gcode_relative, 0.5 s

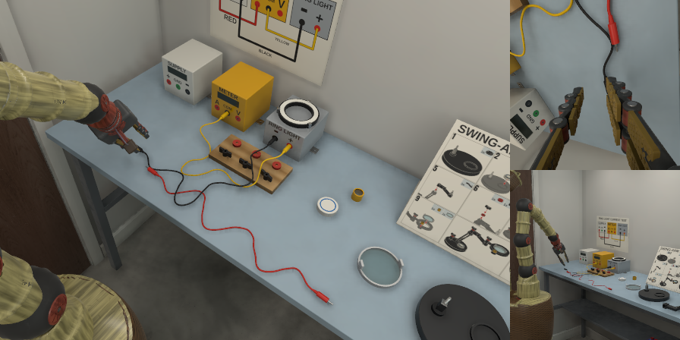R 485 160 84, 53 15 -84, -82 33 -46, 32. Base. Camera -47 -455 843, 61 29 -74, 52 -85 9

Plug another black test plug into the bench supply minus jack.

G91 G1 X-1.9 Y11.1 Z-15.5 A-2.4 B2.6 C7.0 S32.0
